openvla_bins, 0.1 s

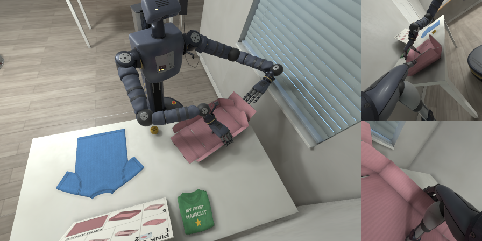R 248 103 972, 20 68 71, 74 36 -56, 96, tips 18 -24 118, 22 105 124, 4 87 126, -13 87 123, -28 95 107. L 465 -155 1104, -24 65 72, 70 -40 59, 96, tips 16 31 114, 25 -138 103, 4 -144 111, -17 -139 104, -37 -122 87. Base. Camera 1677, 5 -53 -85

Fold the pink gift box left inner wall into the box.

128 128 128 128 128 128 241 128 128 128 128 128 128 128 128 128 128 128 128 128 128 128 128 128 128 128 128 128 255 128 128 128 128 128 128 128 128 128 128 128 128 128 128 128 128 128 128
